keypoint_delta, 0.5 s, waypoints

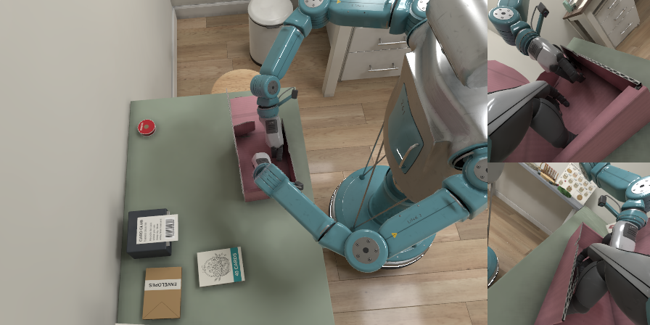R 63 1135 611, 11 99 -5, 3 -5 -100, 24, tips 17 20 106, 17 74 107, 6 43 75. L 1 1126 518, -15 99 -2, 15 1 -99, 46, tips 13 -4 124, 14 -88 125, 6 -44 71. Base. Camera 1143, -4 89 45, 100 4 0

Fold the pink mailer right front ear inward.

R486499505503499493489500503t500500500i500500501m500500500 L500516497503501495502501504t502502500i501497500m500500501
